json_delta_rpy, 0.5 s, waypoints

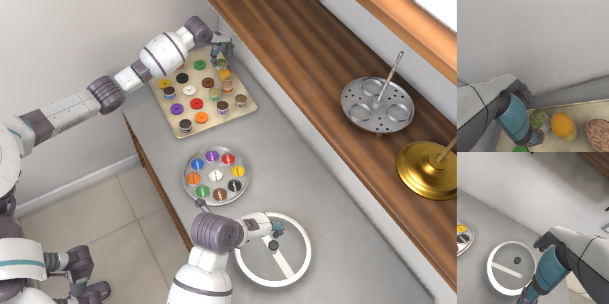R 707 -294 271, 0 0 -100, 100 0 0, 119, tips 21 -14 152, 30 130 154, 6 130 155. L 988 600 80, 0 1 -100, -90 -43 0, 69, tips 22 -14 153, 30 -103 155, 6 -103 155. Base. Camera 490 -639 1353, 21 50 -84, 92 -40 0

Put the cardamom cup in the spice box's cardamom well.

{"right": {"position": {"x": 0.0, "y": -0.1, "z": 0.1}}, "left": {"position": {"x": 0.0, "y": 0.1, "z": -17.7}, "rotation": {"roll": -0.1, "pitch": 0.0, "yaw": 0.0}, "grip": 0.51, "thumb": {"thumb_x": 0.0, "thumb_y": -5.0, "thumb_z": 0.0}, "index": {"index_x": 0.0, "index_y": 5.0, "index_z": 0.0}, "middle": {"middle_x": 0.0, "middle_y": 5.0, "middle_z": 0.0}}, "base": {"forward": 0.0, "left": 0.2, "turn_left": 0.0}}
